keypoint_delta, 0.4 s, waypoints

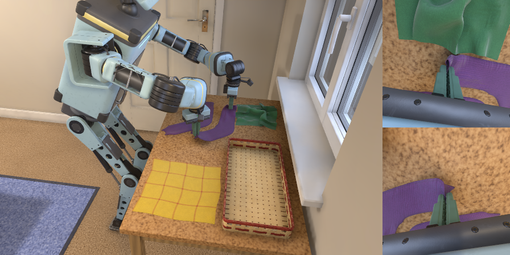R 38 767 1071, 2 100 1, -91 3 -42, 3. L 221 768 1310, 0 100 -1, -16 -1 -99, 3. Base. Camera 1561, 1 57 82, 100 -2 0

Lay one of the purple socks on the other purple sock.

R447437525498500498506500501 L448436540499500489500501498 B500500500
